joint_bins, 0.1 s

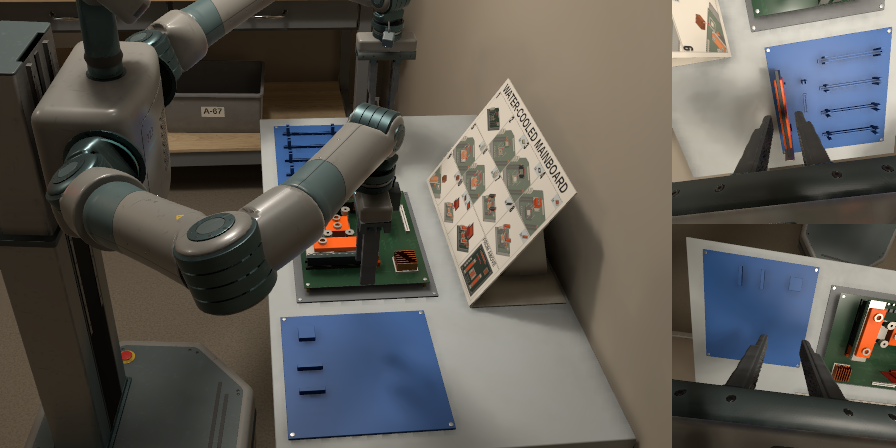R joints 120 51 -104 115 -70 91 -124, 518 -269 1029, 0 0 -100, -10 99 0, 49. L joints 108 56 -96 105 102 -96 -35, 573 342 997, 0 -1 -100, -99 -11 0, 34. Torso joints 618. Base. Camera 444 -1229 1863, 2 79 -61, 100 0 4

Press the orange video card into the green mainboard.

128 128 128 128 128 128 128 98 127 129 128 128 127 128 127 67 128 128 128 128
